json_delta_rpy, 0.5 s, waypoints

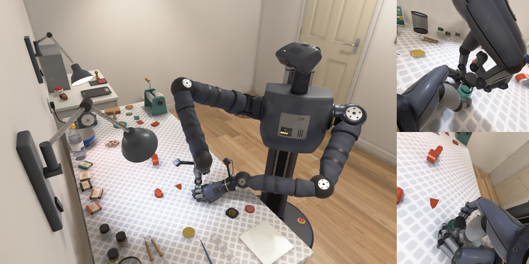R 337 -378 78, 0 0 -100, -96 -29 0, 29, tips 15 23 124, 24 68 125, 7 67 125, -10 42 56, -22 41 51. L 340 -376 21, -40 -70 -59, -87 50 0, 39, tips 15 -19 124, 24 -72 126, 7 -73 125, -10 -40 66, -21 -39 60. Camera 1207 -129 883, -82 -24 -52, -28 96 0

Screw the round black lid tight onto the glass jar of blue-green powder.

{"right": {"position": {"x": -0.2, "y": -0.2, "z": -7.5}, "rotation": {"roll": 0.1, "pitch": 0.0, "yaw": 10.7}, "grip": 0.15, "thumb": {"thumb_x": 0.7, "thumb_y": 9.7, "thumb_z": -2.2}, "index": {"index_x": -0.7, "index_y": -4.8, "index_z": -1.1}, "middle": {"middle_x": -1.0, "middle_y": -4.4, "middle_z": -1.6}, "ring": {"ring_x": -0.1, "ring_y": 0.2, "ring_z": -0.4}, "little": {"little_x": 0.4, "little_y": 0.0, "little_z": 0.1}}, "left": {"position": {"x": 0.1, "y": 0.0, "z": 0.0}, "grip": 0.22, "thumb": {"thumb_x": -0.1, "thumb_y": -8.3, "thumb_z": -0.8}, "index": {"index_x": -0.8, "index_y": 5.8, "index_z": -0.7}, "middle": {"middle_x": -1.0, "middle_y": 4.9, "middle_z": -0.8}, "ring": {"ring_x": 0.0, "ring_y": -1.0, "ring_z": -2.0}, "little": {"little_x": 0.0, "little_y": 0.0, "little_z": -2.0}}}
